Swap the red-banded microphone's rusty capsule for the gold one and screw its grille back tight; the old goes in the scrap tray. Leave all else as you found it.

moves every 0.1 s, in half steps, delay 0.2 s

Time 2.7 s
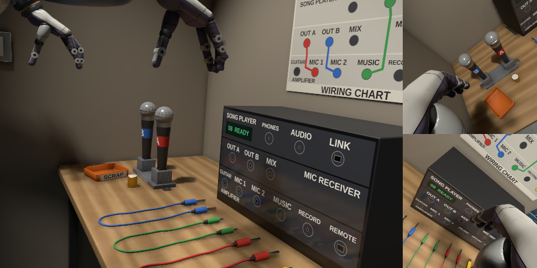C510 R494495415500600500588500547096t515488623i521606624m504606625r487607622l472604602e475474324 L404498487500600500412500453096t515512623i521394624m504394625r487393622l472396602e324508474

hold
B500500496
B500500484
B500500468
B500500453
B500500442
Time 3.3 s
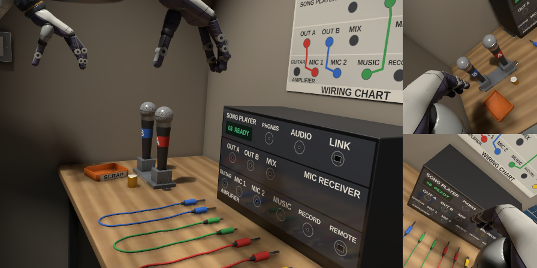C510 R496495411500600500590500545096t515488623i521606624m504606625r487607622l472604602e475474322 L408498486500600500410500456096t515512623i521394624m504394625r487393622l472396602e327508474

B500500435
B500500431
B500500431
B500500433
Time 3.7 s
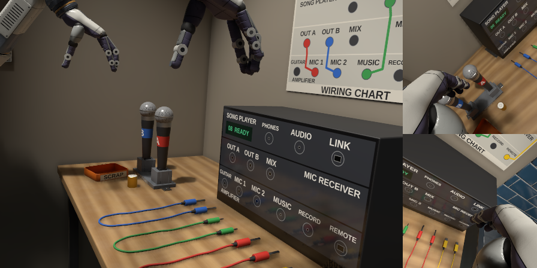C510 R508495380500600500597500525096t515488623i521606624m504606625r487607622l472604602e468474296 L437498471500600500403500475096t515512623i521394624m504394625r487393622l472396602e357508477

B500500442
B500500453
B500500467
B500500481
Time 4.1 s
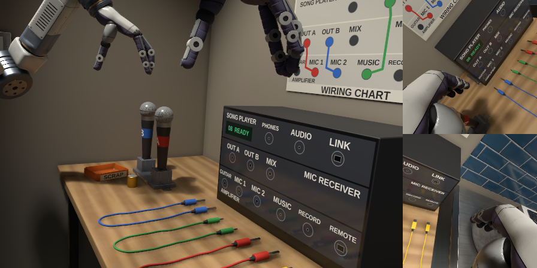C510 R513495351500600501600500507096t515488623i521606624m504606625r487607622l472604602e458474275 L459498453500600500400500493096t515512623i521394624m504394625r487393622l472396602e381508474

hold
hold
hold
hold
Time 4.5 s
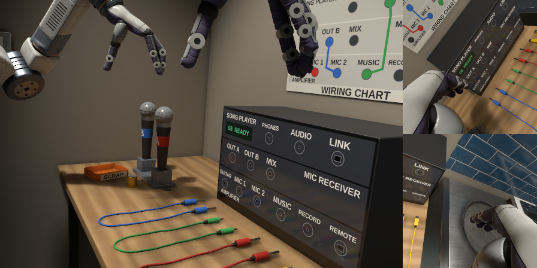C510 R513495346500600500600500504096t515488623i521606624m504606625r487607622l472604602e456474272 L463498450500600500400500496096t515512623i521394624m504394625r487393622l472396602e386508473

hold
hold
Lr500502500
Li501500500m501500500r500520501l501508504
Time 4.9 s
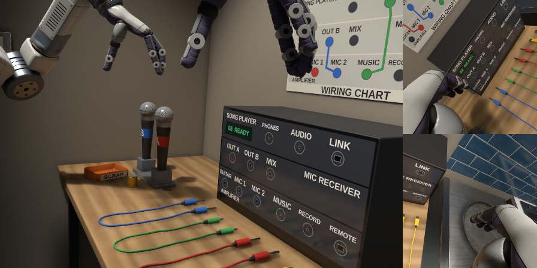C510 R513495346500600500600500504096t515488623i521606624m504606625r487607622l472604602e456474272 L463498450500600500400500496096t515512623i521394624m504394625r487393622l472396602e386508473

Li502500500r501551487l503537506
Li502500500m502500500r502562458l507561486
Lr502542447l506553460
Lr502516462l505527456
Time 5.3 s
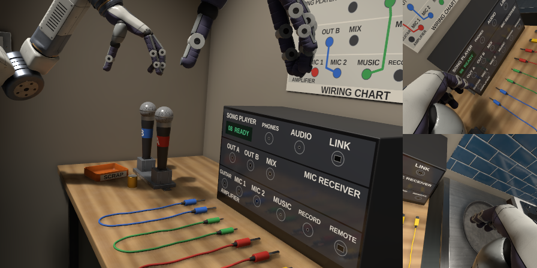C510 R513495346500600500600500504096t515488623i521606624m504606625r487607622l472604602e456474272 L463498450500600500400500496096t515512623i522395624m505394625r488432616l474420609e386508473

Lr501502486l501504474
Lr500500498l500500491
L501500502500504500500t500495501i501507501m500506500r500499496l500499494
L504506515501524504500t500488501i501515501m500512500l500500496e481476514
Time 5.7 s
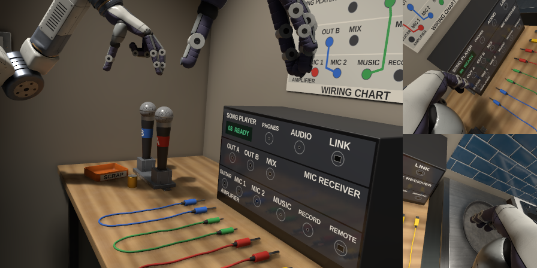C510 R513495346500600500600500504096t515488623i521606624m504606625r487607622l472604602e456474272 L463498450500600500400500496096t515512623i523394624m506394625r490461570l479461564e386508473

L509512528503550510500t500487501i500514501m500512500e483466518
L511516542506578515500t500487500i500511500m500512500e502462513
L515520551509596516500t500495500i500504500m500505500e517452512
L515522556514602515500t500495500i500503500m500505500e527446510
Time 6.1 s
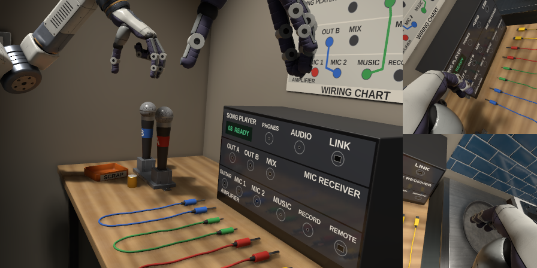C510 R513495346500600500600500504096t515488623i521606624m504606625r487607622l472604602e456474272 L464500454495600502403494522078t515500624i524409626m506406625r490460566l479461560e383504475

L512522556517606512500t500496500i500501500m500501500e540448503
L511520554519606508500t500486500i499505500m500506500r500500498l500500498e546450498
L508522554521606504500t500495500i500502500m500503500r500500499l500500499e539448498
L506522555521608502500t500502500i500499500m500502500r500500501l501500500e529448498
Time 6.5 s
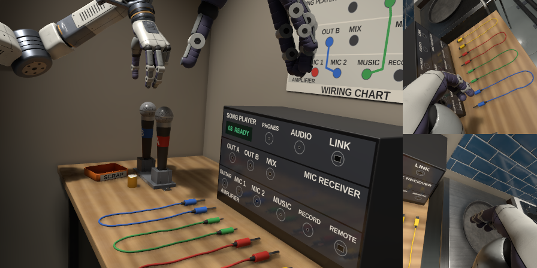C510 R513495346500600500600500504096t515488623i521606624m504606625r487607622l472604602e456474272 L467505468493597521455478586063t515491624i524414626m506412625r490460566l479461559e392491476

L504520559523608498500i500498500l500500501e519458498
L504520559521606492500i500499500r500500501l500500501e512476499
L503520558518604491500e504490499
L501516549514584492500e494492502
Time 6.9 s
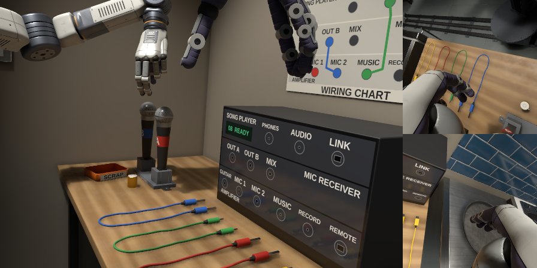C510 R513495346500600500600500504096t515488623i521606624m504606625r487607622l472604602e456474272 L469510481518593533528463588063t515492624i523414626m506414625r490460566l479461560e396483476

L502512536508564491500e492498503
L502506519505536494500e492498503
Le498500501
hold
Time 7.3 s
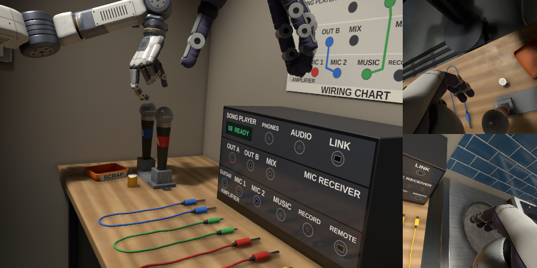C510 R513495346500600500600500504096t515488623i521606624m504606625r487607622l472604602e456474272 L469512489537589527562455564064t515492624i523414626m506414625r490460566l478461560e396482476

hold
L508522504
L516544511t500496500i500504500m500504500
L521554514
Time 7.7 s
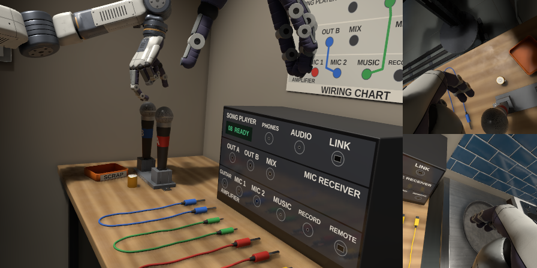C510 R513495346500600500600500504096t515488623i521606624m504606625r487607622l472604602e456474272 L470514489538589527563454562064t515493624i523414626m506414625r490460566l478461560e395482476

L522554516t500499500i500499500m500501500
L521552514t500491499i500503499m500504499r500500499l500500499
L520546513t500496500i500505500m500505500r499500500l501500500
L512528509t500490500i500512500m500510500r499500500
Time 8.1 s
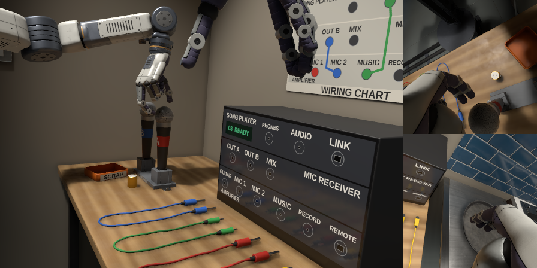C510 R513495346500600500600500504096t515488623i521606624m504606625r487607622l472604602e456474272 L474524492538589527563454562058t515490624i523416626m506417625r490460566l478461560e398485475

L505512504t500491499i500504500m500504499r500500499l500500499
Lt502477496i499508499m500508498r500500497l500500498
Lt503463489i499513497m500513495l501500497
Li499516497m500515496r500500497
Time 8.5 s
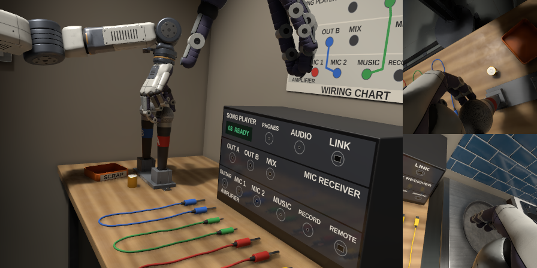C510 R513495346500600500600500504096t515488623i521606624m504606625r487607622l472604602e456474272 L476529494538589527563454562048t515485624i524422626m506423625r490460565l479461559e400487474

Lt503463489i498519496m500518495r500500497l501499497
hold
L500504500500490500500r500500497l500500498
L502502499500476500500t504463488r500499497l500500498
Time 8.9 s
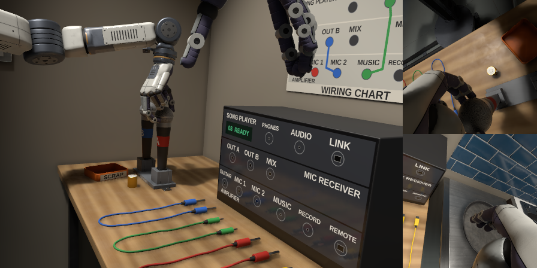C510 R513495346500600500600500504096t515488623i521606624m504606625r487607622l472604602e456474272 L476529494538588527563454562045t515483624i524422625m506423625r490460561l479460555e401487474

L503502498498460501500
L505502496498446501500t505464489r500499498l500499498
L506502495500428500500
L509502496500412500500t508465490i498517497m499517495r500499498l500499498
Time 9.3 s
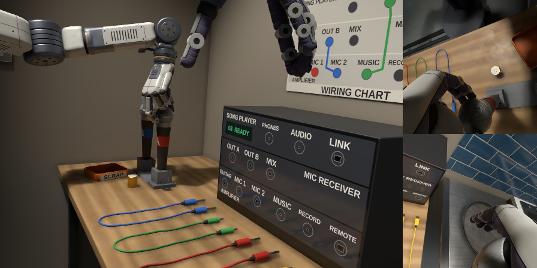C510 R513495346500600500600500504096t515488623i521606624m504606625r487607622l472604602e456474272 L476529494529589536544454577045t512483624i524423625m507423625r490459558l478460553e401487474

L510502497500396500500t509466490i498516497e498496501
L512502499500386500500t507467491i498515497m499515496r500499499l500499499e496498501
L511502502499382498500t505468491r500499499e498502501
L508502504499382498500r500498499
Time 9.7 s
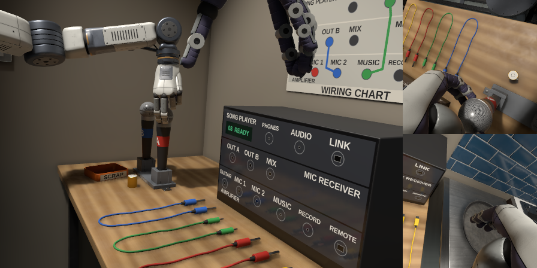C510 R513495346500600500600500504096t515488623i521606624m504606625r487607622l472604602e456474272 L477529493502588547491453588045t515483624i524422625m506423625r490459557l478459551e401487474

L506502505500384500500
L508502507500382500500
L506502508499382498500
L504502509500380497500
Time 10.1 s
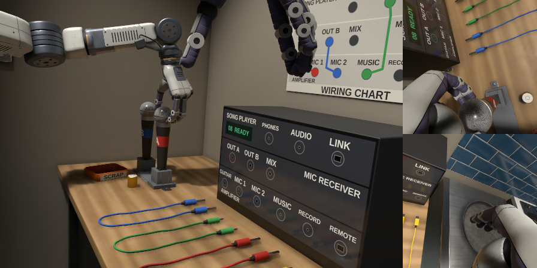C510 R513495346500600500600500504096t515488623i521606624m504606625r487607622l472604602e456474272 L478529494462588528422453541045t516483624i524422625m506424625r490457556l478458551e401488473

L503502510502382499500
L500502510500382500500
L497502510500380500500e498498501
L496504508500380500500e497494502
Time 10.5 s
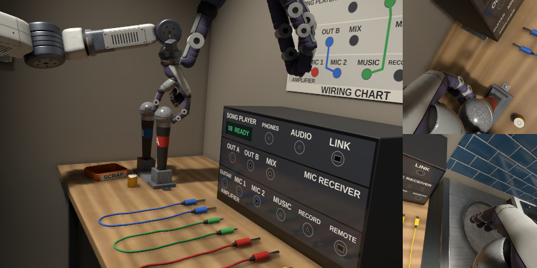C510 R513495346500600500600500504096t515488623i521606624m504606625r487607622l472604602e456474272 L478529494455588489418454466045t516483624i524422625m506424625r490457556l478458551e401489473

L493502508500382500500
L492502506501380502500
L491504504501382502500
L490504503501384502500
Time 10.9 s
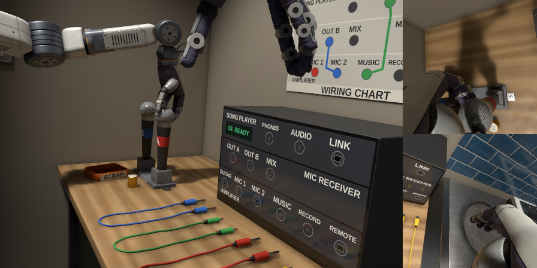C510 R513495346500600500600500504096t515488623i521606624m504606625r487607622l472604602e456474272 L477529495480588458475454415045t516483624i524422625m506424625r490457556l478458551e401488473

L490504500501382502500
L490504497500382500500
L491504494500384500500e503510498
L492504493498388501500t502475494i499512498m500511497e503506498
